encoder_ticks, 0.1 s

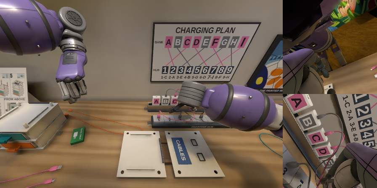R joints 109 47 -79 112 27 -101 47, 582 -258 115, 7 -59 -81, 99 -3 11, 0, tips 14 38 125, 16 55 126, 6 44 63, -10 42 56. L joints 152 36 -113 75 144 -115 -124, 465 201 253, 0 0 -100, 97 23 0, 15, tips 17 -25 107, 17 -68 108, 7 -43 74, -10 -40 66. Torso joints 339. Base. Head 0 33. Camera 200 0 440, 84 0 -54, 0 -100 0
3286,2578,1148,3322,2354,897,2584,0,14,38,125,16,55,126,6,44,63,-10,42,56,3779,2458,766,2906,3684,736,636,15,17,-25,107,17,-68,108,7,-43,74,-10,-40,66,339,0,0,2048,2047,2420

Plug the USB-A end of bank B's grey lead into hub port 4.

3286,2578,1149,3321,2354,898,2583,0,16,52,120,18,41,122,6,44,63,-10,42,56,3779,2458,766,2906,3684,736,636,15,18,-25,107,17,-68,108,7,-43,74,-10,-40,66,339,0,0,2048,2047,2420
